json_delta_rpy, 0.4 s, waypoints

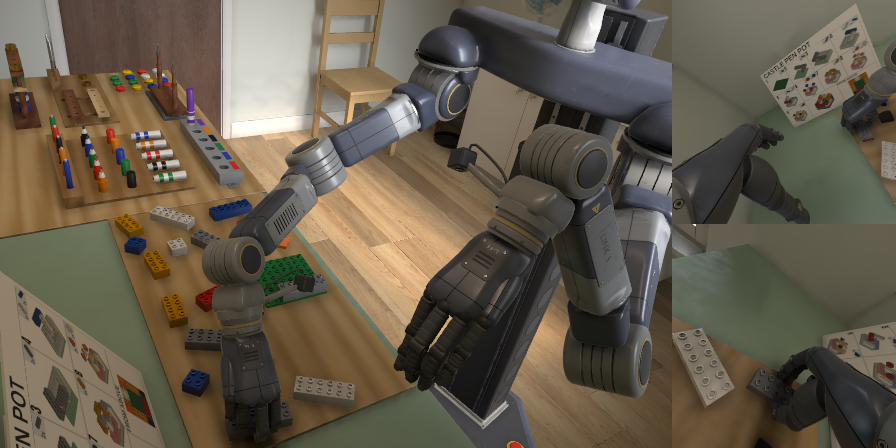R 649 -2 30, 0 0 -100, 35 94 0, 30, tips 15 24 124, 23 69 125, 7 69 125, -10 40 66, -21 39 60. L 547 188 287, 0 0 -100, -100 0 0, 96, tips 15 12 123, 21 -106 124, 4 -106 125, -13 -107 122, -28 -104 102. Base. Camera 962 393 718, -61 -57 -55, -74 66 12

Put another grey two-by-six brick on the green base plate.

{"right": {"position": {"x": -2.7, "y": -3.0, "z": 14.0}, "rotation": {"roll": -0.5, "pitch": 0.5, "yaw": 0.2}, "grip": 0.12, "thumb": {"thumb_x": 2.0, "thumb_y": 23.6, "thumb_z": -7.7}, "index": {"index_x": -0.8, "index_y": -13.5, "index_z": -3.7}, "middle": {"middle_x": -0.9, "middle_y": -13.0, "middle_z": -4.7}, "ring": {"ring_x": 0.0, "ring_y": 0.0, "ring_z": -3.0}, "little": {"little_x": 0.0, "little_y": 0.0, "little_z": -3.0}}, "left": {"position": {"x": -0.4, "y": -0.7, "z": -0.1}, "rotation": {"roll": 0.0, "pitch": -0.1, "yaw": 0.0}}, "base": {"forward": -0.2, "left": -0.4, "turn_left": 0.0}}
